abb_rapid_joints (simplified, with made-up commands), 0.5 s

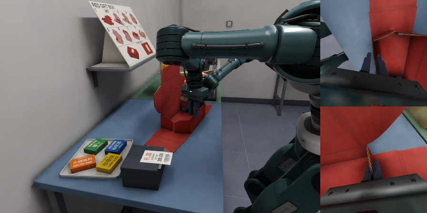R joints 67 31 -101 99 25 -63 85, 525 -95 18, 62 5 -78, 9 -100 0, 3. L joints 92 24 -111 105 86 -70 157, 403 63 84, 1 0 -100, 97 -24 1, 16. Torso joints 419. Base. Camera 67 802 453, 53 -76 -38, -83 -55 -4
T_ROB_R: MoveAbsJ [67.1,31.2,-101.2,99.2,24.8,-62.5,85.5], v10, fine, tool0;
T_ROB_R: g_MoveTo 2.7;
T_ROB_L: MoveAbsJ [91.7,23.9,-111.1,104.7,85.8,-69.9,157.3], v10, fine, tool0;
T_ROB_L: g_MoveTo 16.1;
Set_torso [418.7];
Set_base [0.0,0.0,0.0];

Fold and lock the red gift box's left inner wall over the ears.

T_ROB_R: MoveAbsJ [65.5,30.8,-102.0,97.8,22.2,-61.6,87.1], v30, fine, tool0;
T_ROB_R: g_MoveTo 3.2;
T_ROB_L: MoveAbsJ [94.8,42.1,-111.8,106.9,87.5,-70.5,151.0], v300, fine, tool0;
Set_torso [416.9];
Set_base [-0.1,0.0,0.0];
